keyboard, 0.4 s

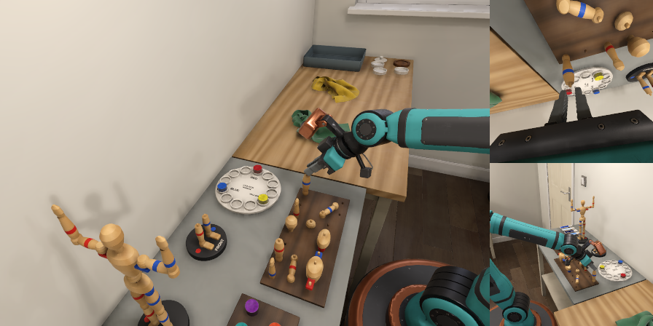R 153 562 651, -56 77 29, -46 0 -89, 16. Camera 679, -4 63 78, 100 7 0

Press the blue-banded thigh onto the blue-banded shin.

> a7 f13 w4
